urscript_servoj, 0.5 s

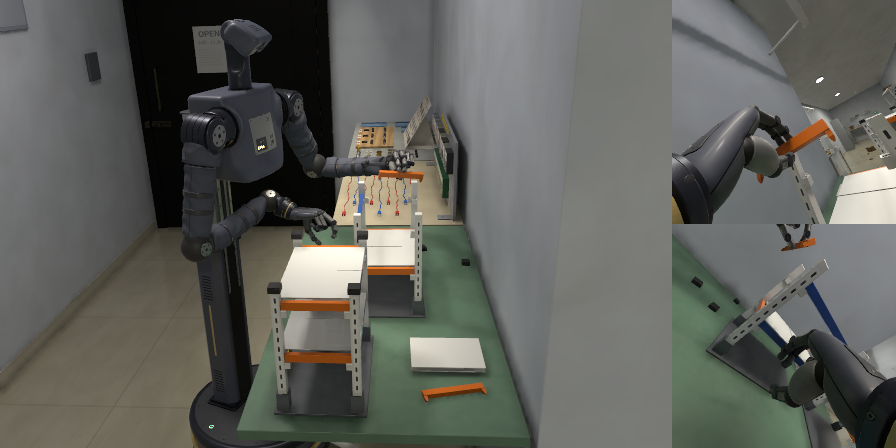R joints -4 16 -76 120 -62 -76 54, 306 33 152, 53 -8 -85, 82 32 48, 40, tips 15 20 124, 24 74 125, 6 74 125, -10 40 66, -22 39 60. L joints -5 36 8 100 141 -55 -85, 487 245 330, 48 -81 -34, -28 23 -93, 15, tips 15 -32 124, 24 -62 125, 6 -62 125, -10 -43 56, -22 -42 51. Torso joints 859. Base. Camera 1168 -1581 903, -42 83 -36, 90 44 -4
servoj([-0.0707, 0.2791, -1.3318, 2.0952, -1.0891, -1.3344, 0.9445]) # right
rq_move(150) # right
set_thumb([0.015, 0.020, 0.124]) # right
set_index([0.024, 0.074, 0.125]) # right
set_middle([0.006, 0.074, 0.125]) # right
set_ring([-0.010, 0.040, 0.066]) # right
set_little([-0.022, 0.039, 0.060]) # right
servoj([-0.0834, 0.6226, 0.1348, 1.7435, 2.4672, -0.9518, -1.4903]) # left
rq_move(215) # left
set_thumb([0.015, -0.032, 0.124]) # left
set_index([0.024, -0.062, 0.125]) # left
set_middle([0.006, -0.062, 0.125]) # left
set_ring([-0.010, -0.043, 0.056]) # left
set_little([-0.022, -0.042, 0.051]) # left
set_torso([0.859])
set_base([0.000, 0.000, 0.0000])

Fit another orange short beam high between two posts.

servoj([-0.0708, 0.2793, -1.3318, 2.0960, -1.0891, -1.3345, 0.9444]) # right
set_thumb([0.015, 0.019, 0.124]) # right
set_index([0.024, 0.075, 0.125]) # right
set_middle([0.006, 0.075, 0.125]) # right
set_little([-0.021, 0.039, 0.060]) # right
servoj([0.0194, 0.3704, 0.1342, 1.6901, 2.5090, -1.1939, -1.5878]) # left
rq_move(255) # left
set_thumb([0.017, -0.046, 0.119]) # left
set_index([0.023, -0.055, 0.123]) # left
set_middle([0.006, -0.054, 0.122]) # left
set_ring([-0.011, -0.042, 0.056]) # left
set_little([-0.021, -0.042, 0.051]) # left
